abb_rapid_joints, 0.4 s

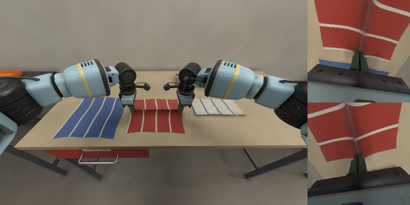R joints 120 27 -95 83 -88 85 -35, 579 -141 885, 1 1 -100, 100 0 1, 3. L joints 121 23 -96 80 92 -85 -34, 580 112 885, 0 0 -100, -100 1 0, 3. Torso joints 379. Base. Head 0 43. Camera 208 0 1286, 73 0 -68, 0 -100 0
T_ROB_R: MoveAbsJ [120.5,27.2,-95.0,82.7,-88.3,85.4,-34.7], vmax, fine, tool0;
T_ROB_R: g_MoveTo 2.5;
T_ROB_L: MoveAbsJ [121.0,22.8,-95.8,80.1,92.4,-85.1,-33.7], vmax, fine, tool0;
T_ROB_L: g_MoveTo 3.0;
Set_torso [378.7];
Set_base [0.0,0.0,0.0];
Set_head [0.0,43.1];

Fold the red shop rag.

T_ROB_R: MoveAbsJ [125.6,26.9,-93.0,81.3,-84.3,90.4,-35.9], vmax, fine, tool0;
T_ROB_R: g_MoveTo 0.0;
T_ROB_L: MoveAbsJ [125.4,22.3,-92.9,78.4,95.6,-91.0,-34.3], vmax, fine, tool0;
T_ROB_L: g_MoveTo 5.8;
Set_torso [380.0];
Set_base [-0.1,-0.1,0.0];
Set_head [0.0,43.2];
